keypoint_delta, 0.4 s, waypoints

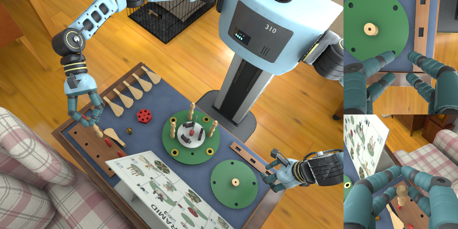R -221 607 270, 21 57 -79, -96 -1 -27, 0, tips 19 -6 131, 19 7 130, -19 17 131, -19 -13 132. L 350 771 151, -21 97 12, 68 5 74, 17, tips 19 17 131, 19 -17 131, -19 -16 131, -19 16 131. Base. Camera 884, 2 90 44, 100 -3 0

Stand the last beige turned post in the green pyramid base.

R620480471565500541572500527t500502500i500496499m500494498r500507498 L500500500497500497503500503i500500500m500500500r500500500 B500500500
